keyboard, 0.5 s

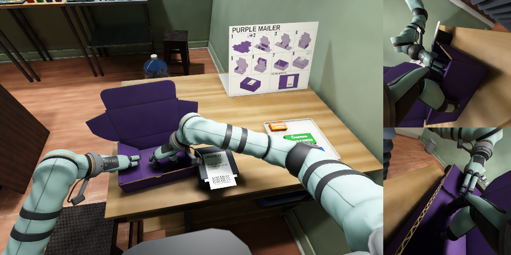R -80 553 274, 0 100 0, -99 0 -10, 42, tips 12 13 104, 19 67 105, 3 67 105. L -201 526 258, -2 91 42, -96 10 -27, 42, tips 12 -13 104, 17 -66 105, 3 -68 105. Base. Head -10 46. Camera 1387, 1 78 62, 100 -2 0

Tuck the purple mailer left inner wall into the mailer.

R> z6 thumb 0 -3 0 L> a5 f11 s2 k2 j7 x22 thumb 0 -10 -2 index 0 8 -1 middle 0 7 -1
